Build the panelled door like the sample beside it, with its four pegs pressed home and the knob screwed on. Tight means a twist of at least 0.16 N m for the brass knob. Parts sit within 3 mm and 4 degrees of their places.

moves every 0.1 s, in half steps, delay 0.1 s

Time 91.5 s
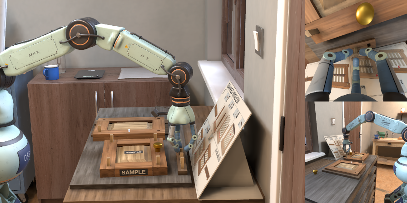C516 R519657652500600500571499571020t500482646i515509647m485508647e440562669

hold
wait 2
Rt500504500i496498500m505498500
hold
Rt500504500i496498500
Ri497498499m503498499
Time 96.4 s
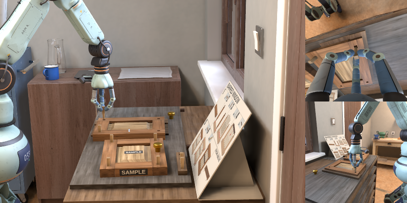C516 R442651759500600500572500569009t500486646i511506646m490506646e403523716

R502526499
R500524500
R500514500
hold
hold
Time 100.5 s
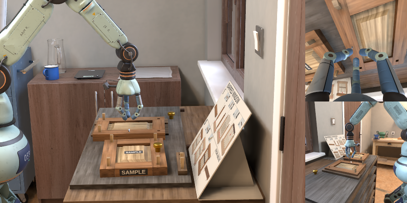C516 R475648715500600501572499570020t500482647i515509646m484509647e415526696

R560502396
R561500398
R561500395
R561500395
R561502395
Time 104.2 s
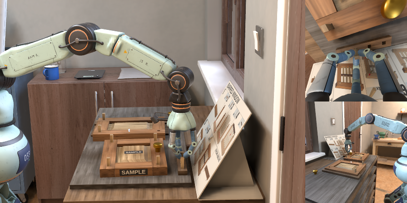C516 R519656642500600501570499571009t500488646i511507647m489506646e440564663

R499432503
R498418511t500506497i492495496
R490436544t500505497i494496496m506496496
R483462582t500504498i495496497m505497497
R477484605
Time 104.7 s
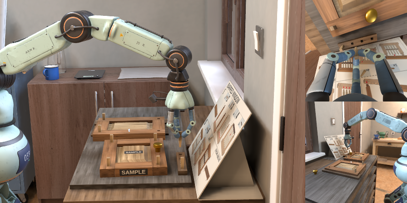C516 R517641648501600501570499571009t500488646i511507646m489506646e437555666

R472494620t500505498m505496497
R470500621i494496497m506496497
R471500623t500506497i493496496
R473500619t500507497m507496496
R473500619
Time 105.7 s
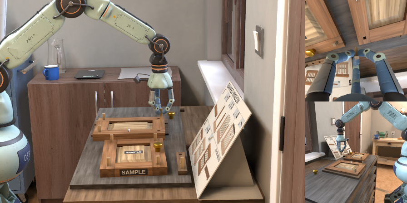C516 R502640712501600500570499571009t500488646i511507646m489506646e426537695

R493524530
R496520509t500505498i495496497m505496498
R498512504
hold
R501502502
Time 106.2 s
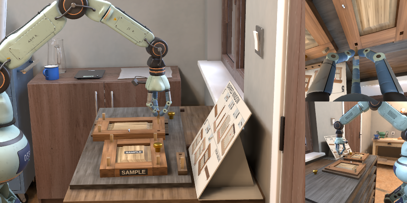C516 R500644718500600501570499571009t500487647i512507646m489506647e427538699

hold
hold
hold
R499514498500494500500
R499530498500488500500
R500534500500488500500
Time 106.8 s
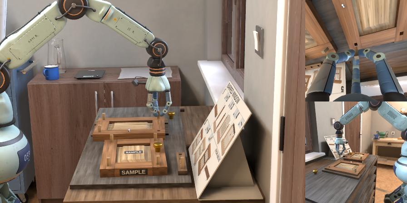C516 R500646718500600501568499573009t500487647i512507646m489506647e428540700

R500530500500490500500
R500528500
R500528500
R500526500
R502524499
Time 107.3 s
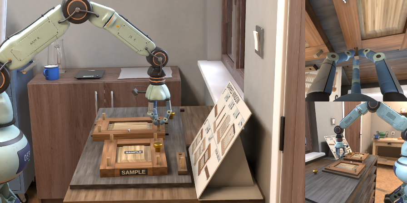C516 R500655719500600501564499577009t500487647i512507646m489506647e430544700

R502514499i496497498
hold
hold
Rt500504498i497497498m504497497
Rt500501499i499499499m501499499
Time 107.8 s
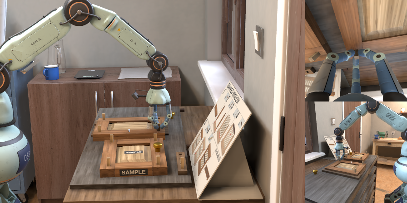C516 R500657718500600501564499577010t500488647i512507646m489506647e431545700

Rt500499500i501501500m499501500
Rt500497500i503502500m497502500
Rt500496500i503502500m496502500
hold
Rm498501500
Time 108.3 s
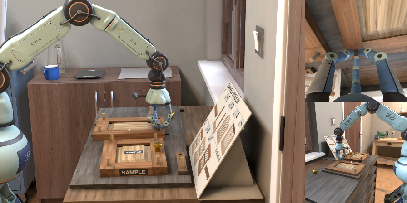C516 R500657718500600501564499577017t500484647i515509646m486508646e431545700

Rt500499500m499501500
R500498500
R500486500
R501472502
R507472512
R515480519
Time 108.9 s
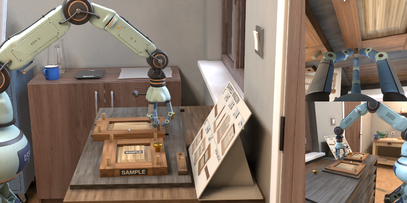C516 R500653719500600501564499577020t500482647i516509646m485509646e430543700

R516496518
R512512511
R506522506
R503528505
R504538507
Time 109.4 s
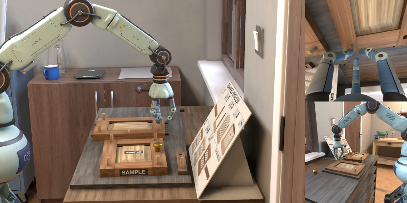C516 R503653722500600500564500577020t500482646i516509646m485509646e432546702

R507544507
R507546507t500499502
Rt500499503
Rt500499504
Rt500499505
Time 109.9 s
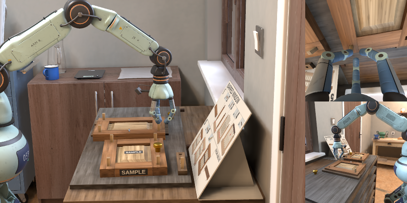C516 R503653722499600499564501577019t500483644i516509646m485509646e432547703

R507540507
R507522507t500498505
R507502503
R510484475
R513472438503502498500
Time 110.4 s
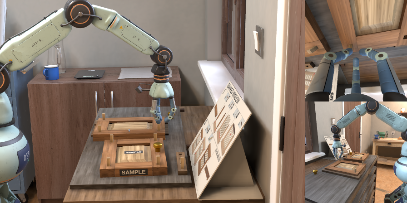C516 R504652722499600499564501577021t500480649i516509646m485509646e432546701

R516474402t500501498
R518488382502504499500
R520500374t500501498
R518502372499504498500
R518502372
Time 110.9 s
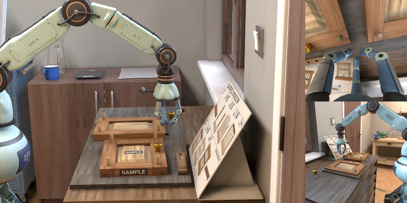C516 R509648693500600501566499575020t500482647i516509646m485509646e433545687

R519500377500502500500
R521500376500504500500
R519500377
R519500377499504498500
R518502375
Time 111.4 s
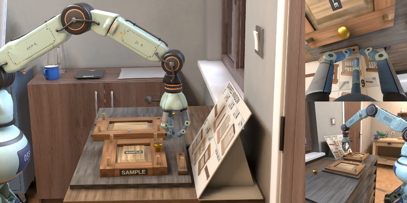C516 R515648660500600501568499573020t500482647i516509646m485509646e436552671

R518502382498504501500
R516502395
R511510424
R507516458499502498500
R504514481
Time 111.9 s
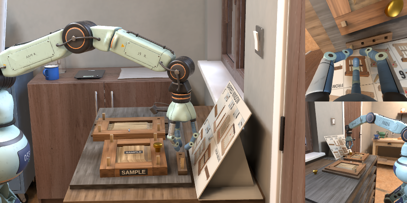C516 R519649633500600501570499571020t500482647i516509646m485509646e439565659

R502508492
R501502497
R502502499
hold
hold
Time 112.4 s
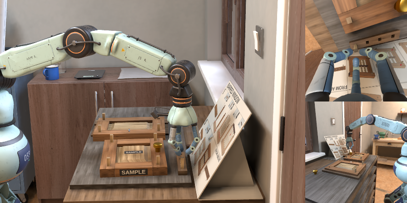C516 R519651631500600501570499571020t500482647i516509646m485509646e440566658

hold
R497514499
R497530499500502500500
R499536498
R500532500
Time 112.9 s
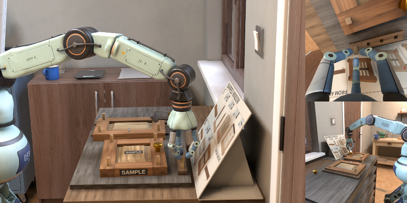C516 R519656631500600501571499570020t500482647i516509646m485509646e440568658

R500518500
hold
hold
Rt500506500i496498500m504498500
hold
Ri496498500m504498500
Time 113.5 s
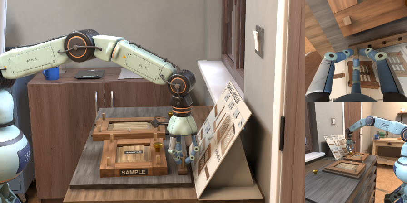C516 R519658631500600501571499570013t500486647i513508647m487507647e441569658

Rt500503499i497498499m503498499
Rt500505497i494496497m506496497
Rt500508496i491495495m509495495
R500498500t500507496i492495495
R500480500
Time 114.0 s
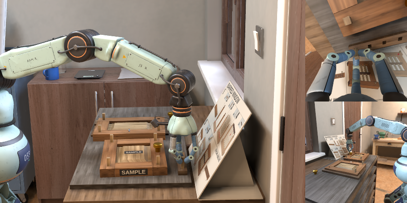C516 R519658631500600501571499570009t500488646i511507646m489506646e441569658

R500456500
R499432503
R499422510
R495434541
R490462577
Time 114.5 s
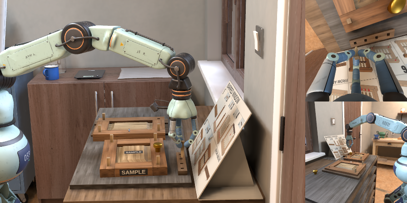C516 R519643633501600501571499570009t500488646i511507646m489506646e438563659

R485484604
R484494617
R484498621
R485500618
R483502619
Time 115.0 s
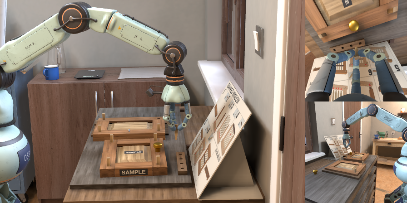C516 R514640665501600500571499570009t500488646i511507646m489506646e433546676

R483500622
R485498618
R485500618
R485500618
R483500619
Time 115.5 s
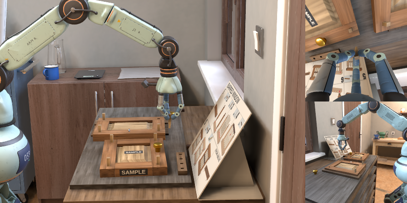C516 R509640698501600500571499570009t500488646i511507646m489506646e430541690

R483500619501498502500
R484500621
R484502621
R483502619
R486500616
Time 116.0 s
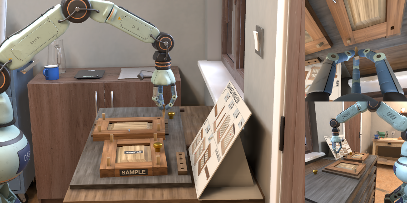C516 R504640730500600500571500571009t500488646i511507646m489506646e429543705

R485500618
R485502611t500506497i493494496m508495495
R487506598
R490516563
R497524528
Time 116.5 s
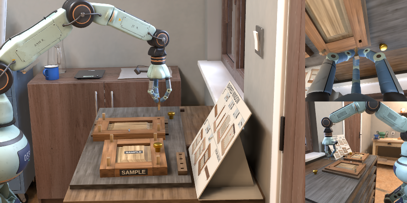C516 R500641757500600500570500571009t500488646i512506646m489506645e429549718

R501520509
R500510504
R499504503
hold
R500502500
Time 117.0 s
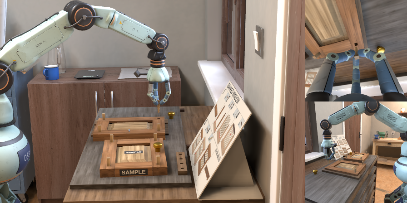C516 R500644759500600501571500571009t500488646i512506646m489506645e429551719

hold
hold
hold
R499514498500502500500
R497528499
R497534499500502500500t500507497m507495496
